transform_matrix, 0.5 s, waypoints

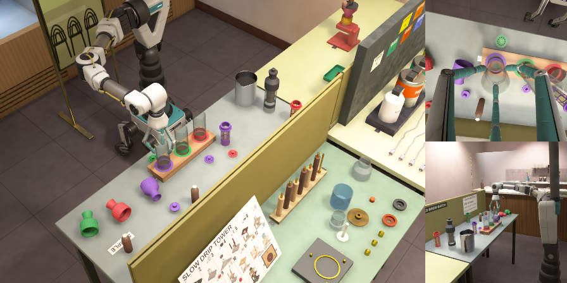R 629 -491 141, 1 0 -100, 34 94 1, 55, tips 0 -34 200, 28 15 200, -30 16 200. Base. Camera 1649 -1283 1546, -46 50 -73, 74 67 -1
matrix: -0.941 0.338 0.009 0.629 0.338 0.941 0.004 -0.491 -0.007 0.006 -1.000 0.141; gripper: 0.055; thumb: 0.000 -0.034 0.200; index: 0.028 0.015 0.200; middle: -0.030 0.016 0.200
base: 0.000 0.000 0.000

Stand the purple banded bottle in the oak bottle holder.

matrix: -0.959 0.284 0.007 0.628 0.284 0.959 0.001 -0.477 -0.006 0.002 -1.000 0.196; gripper: 0.068; thumb: 0.000 -0.040 0.200; index: 0.034 0.018 0.199; middle: -0.035 0.019 0.199
